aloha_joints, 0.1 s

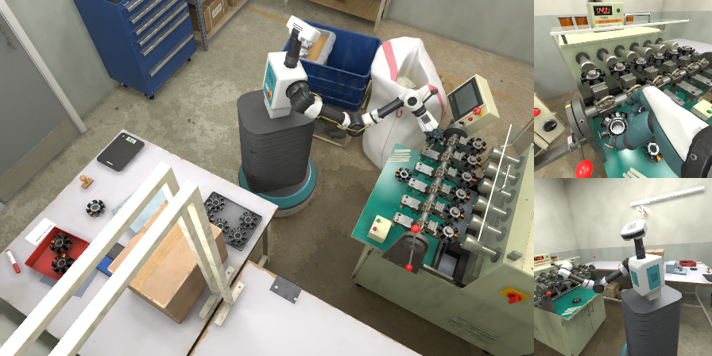R joints 62 16 77 -26 -89 86, 672 -469 999, 61 -8 -79, -5 -100 7, 45, tips 15 8 126, 16 88 127, 5 48 98, -10 39 83, -20 36 68. Torso joints 222. Base. Camera -479 -1375 2469, 15 51 -85, 96 -28 0
[1.074, 0.281, 1.336, -0.456, -1.546, 1.496, 0.47, 0.015, 0.008, 0.126, 0.016, 0.088, 0.127, 0.005, 0.048, 0.098, -0.010, 0.039, 0.083, -0.020, 0.036, 0.068, 0.222, 0.000, 0.000, 0.000]

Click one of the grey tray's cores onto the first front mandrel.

[1.074, 0.281, 1.336, -0.456, -1.546, 1.496, 1.00, 0.015, -0.012, 0.123, 0.020, 0.106, 0.124, 0.004, 0.100, 0.125, -0.012, 0.100, 0.123, -0.028, 0.089, 0.107, 0.222, 0.000, 0.000, 0.000]
